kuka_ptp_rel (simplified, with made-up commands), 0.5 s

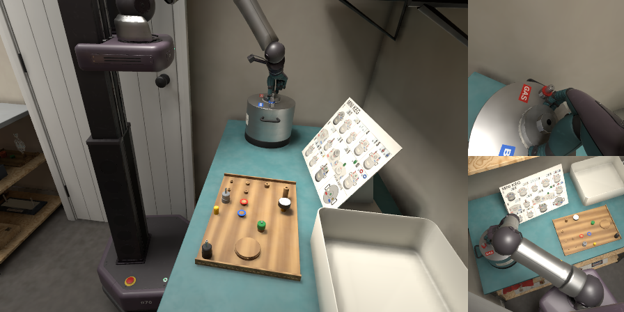R joints -32 68 -29 88 -78 -49 53, 568 203 993, 0 0 -100, 43 90 0, 71, tips 17 3 125, 24 89 126, 6 89 125, -10 43 56, -22 42 51. Torso joints 935. Base. Camera 286 -992 1394, 9 85 -51, 100 -8 4

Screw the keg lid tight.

PTP_REL {A1 -2.30, A2 -1.60, A3 1.71, A4 3.81, A5 13.43, A6 8.62, A7 -0.14}
GRIP(74.8)
SET_thumb({thumb_x -0.8, thumb_y -20.5, thumb_z -0.2})
SET_index({index_x 0.8, index_y 9.6, index_z 0.5})
SET_middle({middle_x -0.1, middle_y 7.8, middle_z 0.8})
